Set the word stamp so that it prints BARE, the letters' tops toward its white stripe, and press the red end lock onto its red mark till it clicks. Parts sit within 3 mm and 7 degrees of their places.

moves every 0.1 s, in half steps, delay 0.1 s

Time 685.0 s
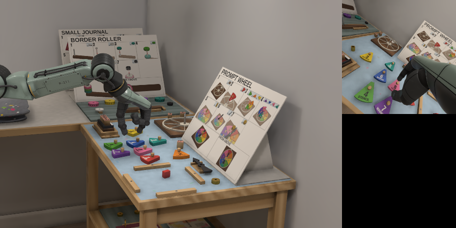C517 R480650695498600502587500549019t519529648i520583650m508552590r487549579e372608673

R530504446468492482500
R528504446468492480500
R529504444468492480500
R530506440468492480500
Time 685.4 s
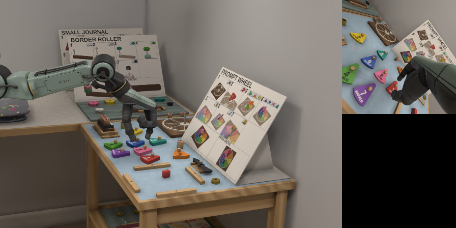C517 R487651681513597479584501555019t519529648i520583650m508552590r487549579e372608673

R533506439471492479500
R536510435471492479500
R537514430469492478500
R538518428471494477500
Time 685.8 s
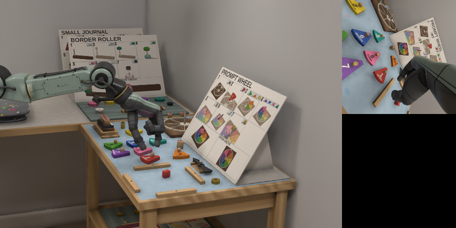C517 R496653666529587459580501560019t519529648i520583650m508552590r487549579e372608672

R537526432477494481500
R528528446482494484500
R518526468488496490500
R506518485493500494500
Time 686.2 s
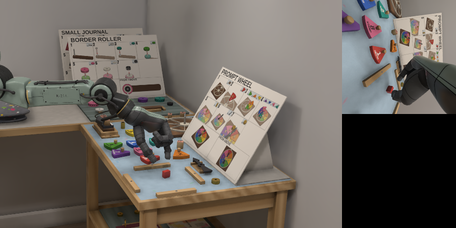C517 R503658654540576450578501563019t519529648i520583650m508552590r487549579e373608670

hold
R499502502
hold
hold
